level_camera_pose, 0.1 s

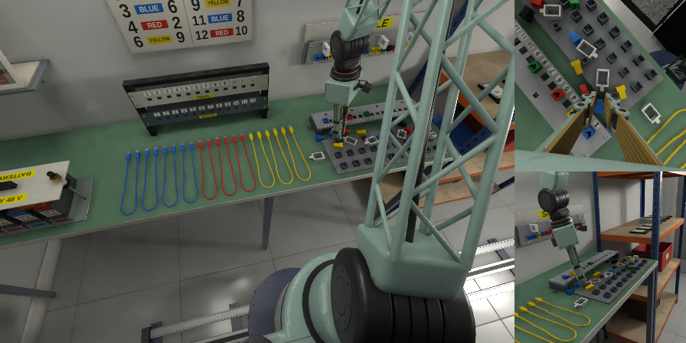R 330 690 643, 18 98 -13, -58 0 -82, 22. Base. Camera 1579, 0 84 55, 100 0 0
R583673411518598487442500418022 B500500500

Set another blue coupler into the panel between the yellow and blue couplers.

R583673411518598488442500418000
